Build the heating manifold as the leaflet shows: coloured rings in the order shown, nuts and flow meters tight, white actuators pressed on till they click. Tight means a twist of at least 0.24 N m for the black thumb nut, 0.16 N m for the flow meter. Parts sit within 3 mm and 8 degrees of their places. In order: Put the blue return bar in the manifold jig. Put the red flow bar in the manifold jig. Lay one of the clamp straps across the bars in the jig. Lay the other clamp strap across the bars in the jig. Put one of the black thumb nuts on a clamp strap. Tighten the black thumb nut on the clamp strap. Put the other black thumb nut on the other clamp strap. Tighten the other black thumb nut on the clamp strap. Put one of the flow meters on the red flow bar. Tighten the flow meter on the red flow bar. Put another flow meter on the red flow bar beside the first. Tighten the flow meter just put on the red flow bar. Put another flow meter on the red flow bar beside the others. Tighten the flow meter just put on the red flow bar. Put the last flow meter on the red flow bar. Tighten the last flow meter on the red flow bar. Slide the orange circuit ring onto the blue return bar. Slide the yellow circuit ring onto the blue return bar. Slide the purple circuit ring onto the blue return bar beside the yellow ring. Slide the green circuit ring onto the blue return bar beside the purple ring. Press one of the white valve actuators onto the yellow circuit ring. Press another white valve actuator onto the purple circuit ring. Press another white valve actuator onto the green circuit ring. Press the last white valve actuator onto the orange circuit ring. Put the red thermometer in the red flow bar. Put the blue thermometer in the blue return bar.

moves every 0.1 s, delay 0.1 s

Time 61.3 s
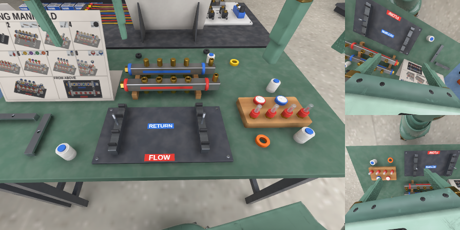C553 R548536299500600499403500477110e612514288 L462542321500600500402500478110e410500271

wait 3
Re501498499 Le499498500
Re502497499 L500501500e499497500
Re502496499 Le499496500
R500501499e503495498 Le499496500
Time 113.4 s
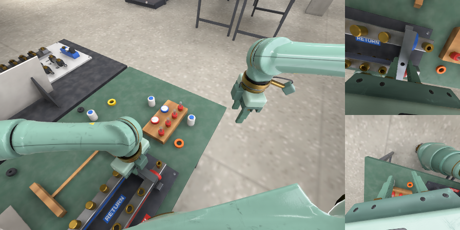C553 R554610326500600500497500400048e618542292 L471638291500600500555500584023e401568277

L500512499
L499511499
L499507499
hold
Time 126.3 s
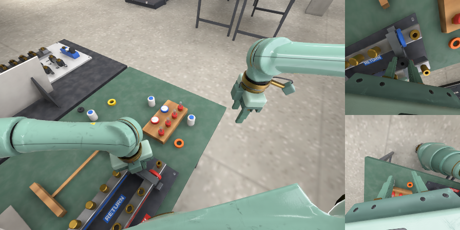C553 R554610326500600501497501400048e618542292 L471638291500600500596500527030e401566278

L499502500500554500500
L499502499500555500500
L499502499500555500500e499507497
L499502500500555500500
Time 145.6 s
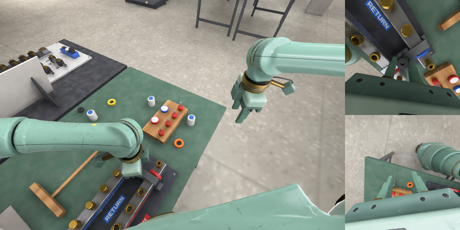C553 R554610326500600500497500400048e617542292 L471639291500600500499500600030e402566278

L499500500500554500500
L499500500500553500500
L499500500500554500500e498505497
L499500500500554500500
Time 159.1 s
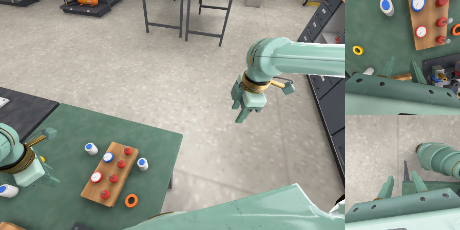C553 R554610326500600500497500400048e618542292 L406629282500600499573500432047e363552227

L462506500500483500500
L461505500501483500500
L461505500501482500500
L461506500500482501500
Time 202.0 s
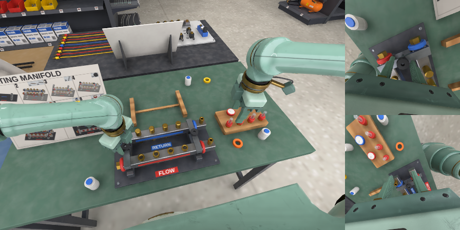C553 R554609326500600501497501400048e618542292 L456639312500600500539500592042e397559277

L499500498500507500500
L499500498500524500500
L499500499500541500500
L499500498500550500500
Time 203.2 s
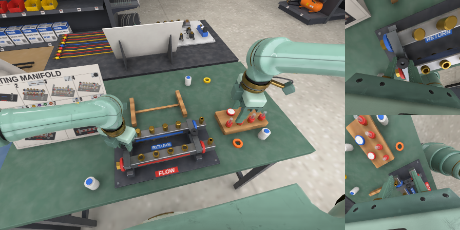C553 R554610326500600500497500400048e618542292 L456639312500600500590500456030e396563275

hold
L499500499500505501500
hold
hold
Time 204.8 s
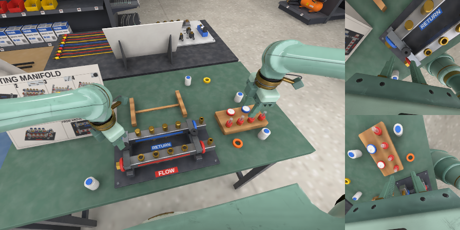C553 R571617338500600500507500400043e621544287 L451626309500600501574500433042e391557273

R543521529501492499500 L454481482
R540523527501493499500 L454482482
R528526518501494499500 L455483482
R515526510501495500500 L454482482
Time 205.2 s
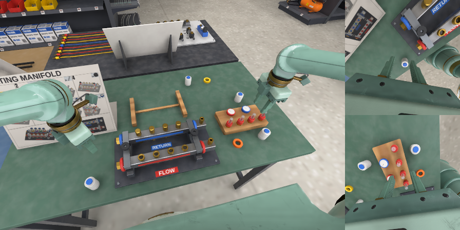C553 R589627349500600499518499402043e621548287 L432618302500600501574500433042e377550259

R506518504 L453482481
R501508501 L455483481
L462486484
R500500500 L471489488
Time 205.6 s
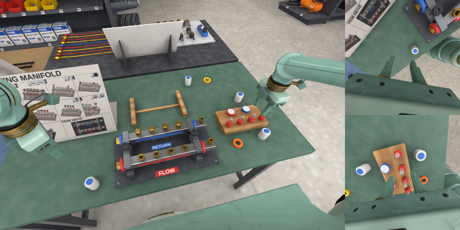C553 R592634351500600500522500402043e620551289 L413610295500600501574500433042e367546241

L484494494
L494498498
hold
hold
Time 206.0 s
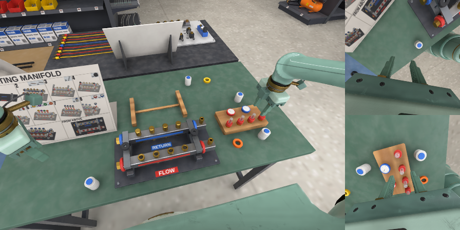C553 R592634351500600500521500402043e620551289 L407608293500600500574500433042e364545234

hold
R498513501e495501506
R497526502e491507509
R498532502500499499500
R499532501
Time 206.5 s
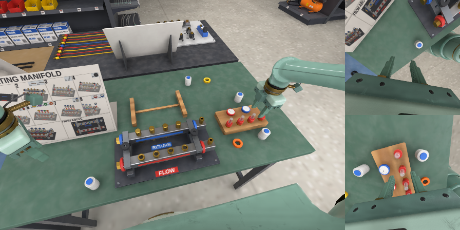C553 R591639351500600500522500402043e618552291 L407609293500600500574500433042e364545234

R500527500501500500500
R500520500
R500511500
R500505500500500500460
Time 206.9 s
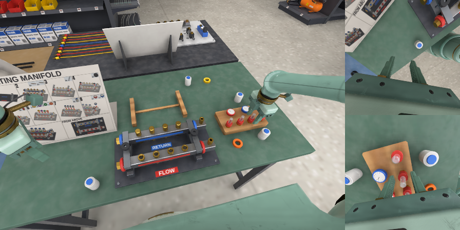C553 R591651351500600500522500402043e614558293 L407609293500600500574500433042e364545234

R500501499500500500460
R500499499500500500460
R500499500500500500490
R500499500500500500490
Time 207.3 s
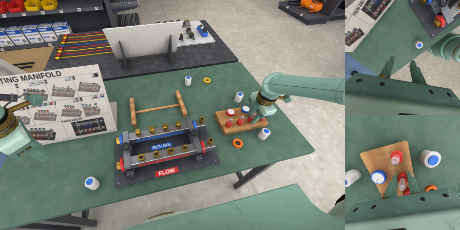C553 R591653351500600500522500402026e614558294 L407609293500600500574500433042e364545234

R500499500500500500490
hold
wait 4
R500489499
R500477499500499500500
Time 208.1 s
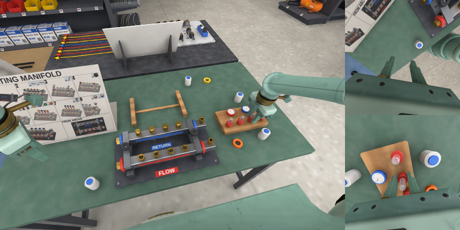C553 R591652351500600500522500402026e614558294 L407609293500600500574500433042e364545234

R499464499500497500500
R496457497500494500500
R483462492500489500500
R469473486499484500500
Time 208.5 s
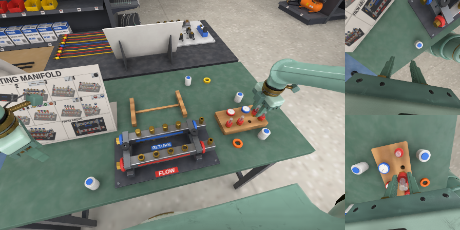C553 R589636351500600501528501404026e618553290 L407609293500600500574500433042e364545234

R459484482499481500500
R455491481499480500500e494496508
R454495480500481500500
R454496480500481500500
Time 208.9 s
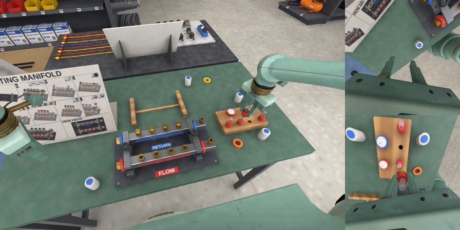C553 R572630344501600501554500416026e618550291 L407609293500600500574500433042e364545234

R455496480499481500500
R455495480499481500500
R454495480500481500500
R454495480500481500500
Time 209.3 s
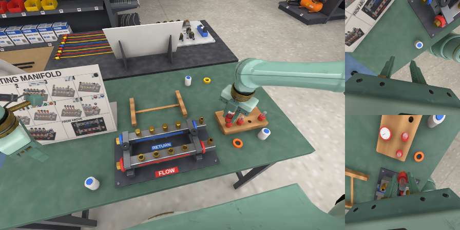C553 R552628335501600501575500434026e612551297 L407609293500600500574500433042e364545234

R455495480499481500500
R455495481499481500500e472500521
R455495481500482500500e469499521
R455495481500481500500
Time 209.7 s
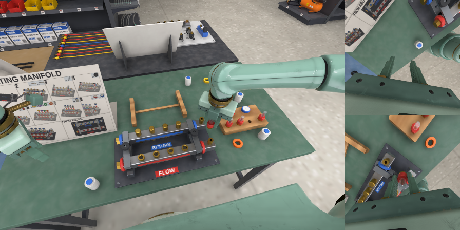C553 R533626327501600500590499457026e602552305 L407609293500600500574500433042e364544234

R455495480500481500500
R455495481500481501500
R455495481500481501500
R455495481500482500500
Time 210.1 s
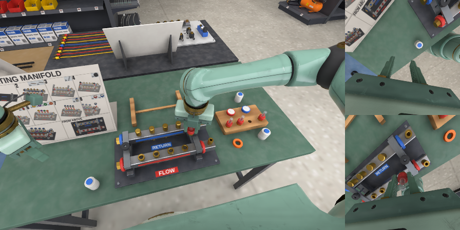C553 R513624319500600500599500485026e586552314 L407609293500600500574500433042e364545234

R456495481500482500500
R455495481500481500500
R455495481500481500500
R455495481500481500500
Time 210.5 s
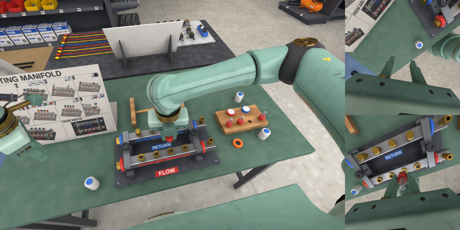C553 R493622310501600500599499513026e567553318 L407609293500600500574500433042e365545234

R455497481500481501500
R458502482500482501500
R470512487500485501500
R483519493500488500500
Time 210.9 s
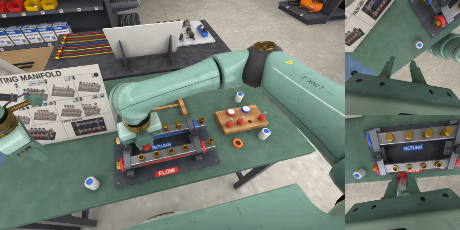C553 R475622303501600500592499539026e547554318 L407609293500600500574500433042e365545234

R494516497500493500500
R499508500
hold
hold
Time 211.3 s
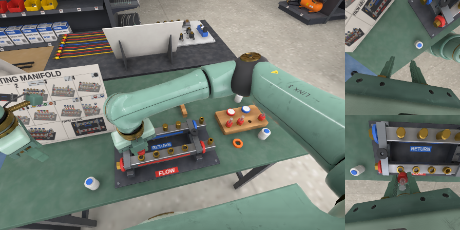C553 R472628301501600500588499547026e542559316 L407609293500600500574500433042e364545234

hold
hold
R500500499
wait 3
R497510499
R494521499
R495521498
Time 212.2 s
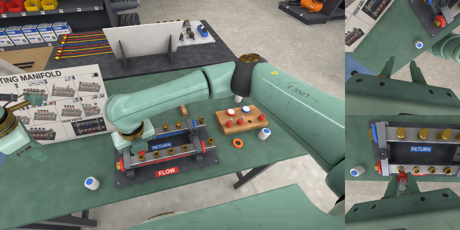C553 R471630301501600500588499547026e542561315 L407609293500600500574500433042e364545234

R498514499
R500507500
hold
R500503499
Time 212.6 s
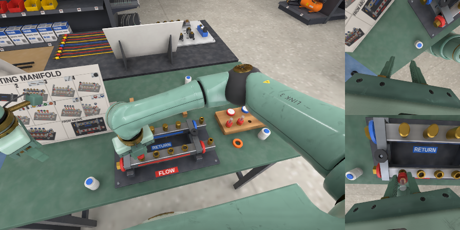C553 R470636301501600500588499547026e540565314 L407608293500600500574500433042e364545234

hold
R500503499500504501500
R501503499501523501500
R501503499501544501500
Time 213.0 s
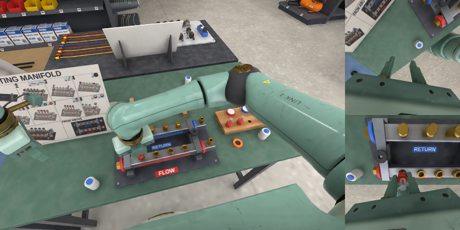C553 R470636301501600500591499541026e540565314 L407609293500600500574500433042e364545234

R501503498500554501500
R501503498500557501500
R500503498500557501500
R500503498500557501500
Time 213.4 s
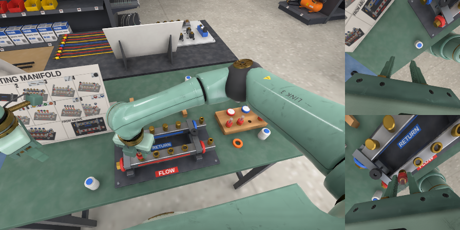C553 R470636301501600500594499465026e540562314 L407609293500600500574500433042e364545234

R500503498501556501500
R500503498501556501500
R499503498501557501500
R499503498501557501500
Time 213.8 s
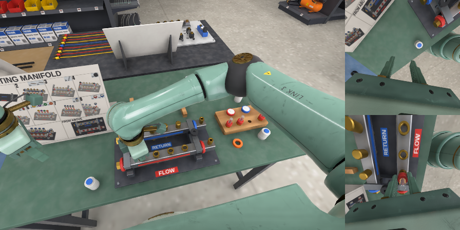C553 R470636301501600500538500407026e539559315 L407609293500600500574500433042e364545234

R499503498501557501500
R499503498501557501500
R498503499501557501500
R498503499501557501500
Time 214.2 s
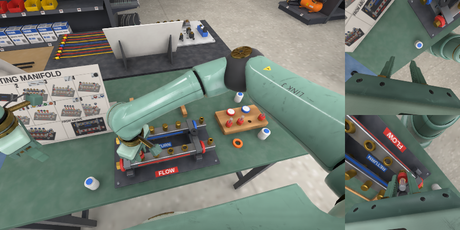C553 R470636301501600500456500410026e537556316 L407609293500600500574500433042e364545234

R498503499502556501500
R498503500502556501500
R498503500501557501500e496496499
R499503500501557501500
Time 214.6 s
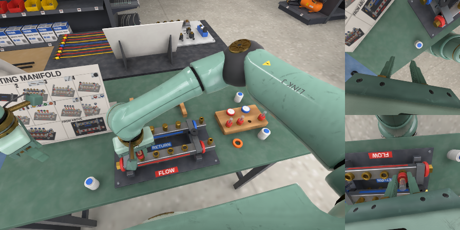C553 R470636300500600500404500471026e536552316 L407609293500600500574500433042e364545234

R499503500501557501500
R499503501501553500500
R499503501501534500500
hold
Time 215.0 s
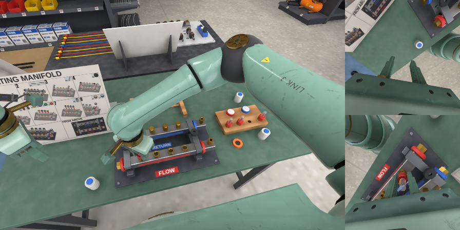C553 R470637301501600500411501546026e534549316 L407609293500600500574500433042e364545235

hold
R500503500501501500500
hold
hold
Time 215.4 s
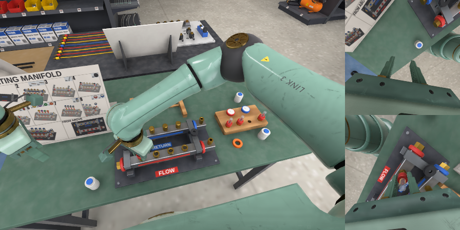C553 R470637301501600500414501551026e534549316 L407609293500600500574500433042e364545234

R500503500501498500514
R500503500501493500512
R499501500500476500500
R500499500500457500500
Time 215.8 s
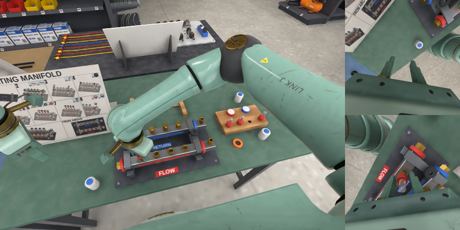C553 R470637300501600501410500543038e534549315 L407609293500600500574500433042e365545234

R501499500500448500500
R501500500500446500500
R500500500500446499500
R500500499500446499500
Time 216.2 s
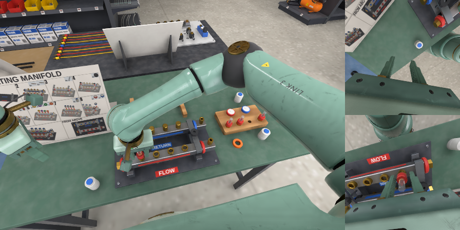C553 R470637301500600501405500469038e536553315 L407609293500600500574500433042e365545234

R500499499500446499500
R501500500499447499500
R500500500499446499500
R500500500500446500500
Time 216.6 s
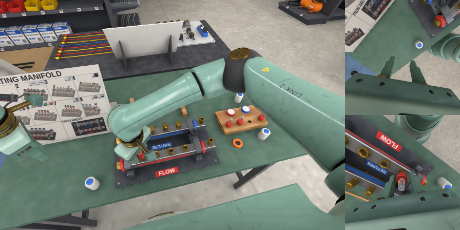C553 R470637301501600500456500410038e537556315 L407609293500600500574500433042e365545234

R500500499500447500500
R500500500500446499500
R500500500500446499500
R500500500500446500500
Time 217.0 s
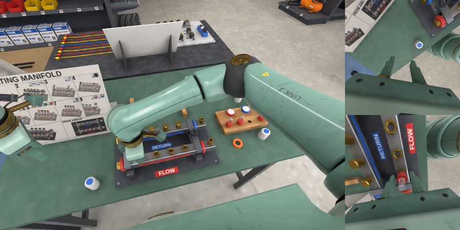C553 R470637301501600500534500406038e538560315 L407609293500600500574500433042e364545234

R501500500500446500500
R501500499500446499500
R500499499500446499500
R500499499500446499500
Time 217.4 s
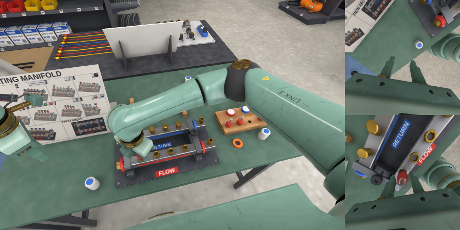C553 R470637301501600501591500459038e539562314 L407609293500600500574500433042e364545234

R500500500500447500500
R500500500500447500500
R500500500500446499500
R500500500500446499500
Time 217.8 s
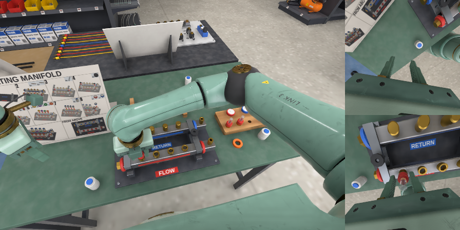C553 R470637301500600501593499537038e540565314 L407609293500600500574500433042e364545234

R500500499499446500500
R500500499499446500500
R501499500500446499500
R501499500500450499500
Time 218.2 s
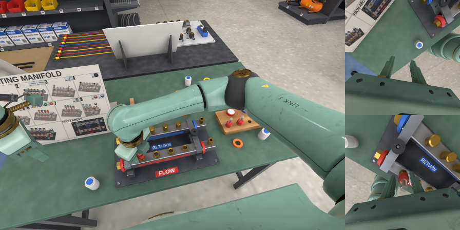C553 R470637300500600500538500593038e541568313 L407609293500600500574500433042e364545234

R500499500500469500500
R501499500500489501462
R501499500500500501500
R501499499499507500500
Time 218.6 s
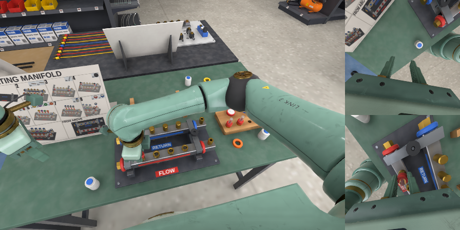C553 R470637301500600501501499600026e541569312 L407609293500600500574500433042e365545234

R501499499499525501500
R501499499500544501500
R501499499500553501500
R501499499500556501500
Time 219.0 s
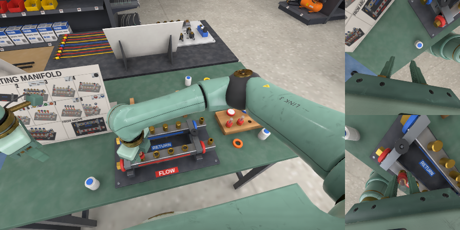C553 R470637301500600500544500590026e541568313 L407609293500600500574500433042e365545234

R501499498500556501500
R501499498500556501500
R500499498500555501500
R500499498500555501500
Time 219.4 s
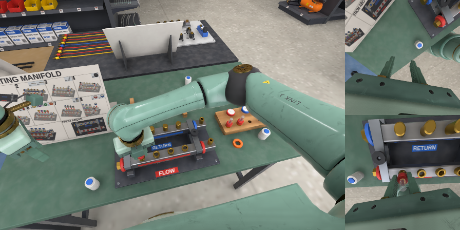C553 R470637301500600501595500530026e541565314 L407609293500600500574500433042e365545234

R500499498500555501500e500498501
R500499498500555501500
R499499498500555502500
R499499498500555502500
